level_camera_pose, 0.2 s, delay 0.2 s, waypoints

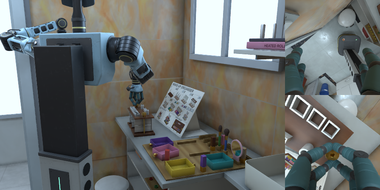R -45 420 1653, 0 100 0, -78 0 63, 0, tips 19 -5 130, 19 6 131, -19 4 130, -19 -2 129. L -497 118 1589, 0 100 0, 93 0 -36, 112, tips 19 66 131, 19 -66 131, -19 -66 131, -19 66 131. Base. Camera 568, 0 21 98, 100 1 0
R489605663500600500422500563000t500500500i500500500m500500500r500500500 L376529647500600500593500464112t500500500i500500500m500500500r500500500 B500500500

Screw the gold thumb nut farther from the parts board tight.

R489605663500600500422500563031t499479501i500520500m500522501r500476502
